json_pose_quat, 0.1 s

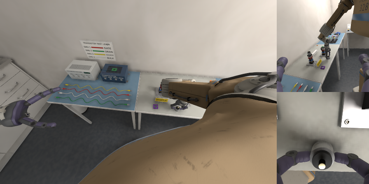R 207 -497 13, 0 0 -100, -60 -80 0, 34, tips 0 -26 130, 0 24 130. L 376 159 431, -23 -97 -7, -96 24 -12, 126, tips 0 75 146, 0 -74 147. Base. Camera 79 -36 745, 50 -29 -81, -50 -87 0
{"right": {"position": [0.207, -0.497, 0.013], "rotation": [0.001, 0.949, -0.315, -0.002], "gripper": 0.034, "thumb": [0.000, -0.026, 0.130], "index": [0.000, 0.024, 0.130]}, "left": {"position": [0.376, 0.159, 0.431], "rotation": [0.508, 0.419, -0.599, 0.455], "gripper": 0.126, "thumb": [0.000, 0.075, 0.146], "index": [0.000, -0.074, 0.147]}, "base": [0.000, 0.000, 0.000]}

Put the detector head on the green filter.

{"right": {"position": [0.207, -0.497, 0.014], "gripper": 0.018, "thumb": [0.000, -0.016, 0.126], "index": [0.000, 0.010, 0.124]}}
